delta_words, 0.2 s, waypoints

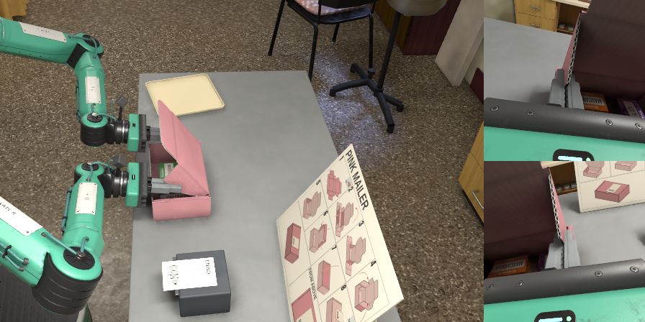R -115 944 971, 98 16 13, 12 2 -99, 2. L -143 941 1172, 98 16 15, 15 0 -99, 2. Base. Camera 1847, 3 66 75, 100 -5 0

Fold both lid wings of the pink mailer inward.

R right 2 down 2 near 1 tipnear 1 cw 1 tipleft 1 close 2 L left 1 down 3 tipnear 1 close 1 B500500500
